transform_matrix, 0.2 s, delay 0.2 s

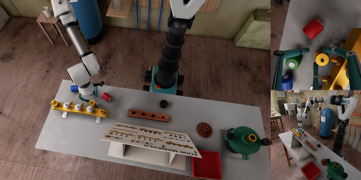R 481 -433 25, 0 0 -100, 99 -15 0, 46, tips 0 -28 199, 25 15 199, -27 15 199. Base. Camera 825 -108 947, -44 -9 -89, -18 98 -2
matrix: 0.150 0.989 0.000 0.481 0.989 -0.150 0.003 -0.433 0.003 -0.001 -1.000 0.025; gripper: 0.046; thumb: 0.000 -0.028 0.199; index: 0.025 0.015 0.199; middle: -0.027 0.015 0.199
base: 0.000 0.000 0.000

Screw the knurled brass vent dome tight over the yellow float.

matrix: 0.156 0.988 0.000 0.481 0.988 -0.156 0.004 -0.433 0.004 0.000 -1.000 0.024; gripper: 0.040; thumb: 0.000 -0.022 0.199; index: 0.024 0.015 0.199; middle: -0.028 0.016 0.199
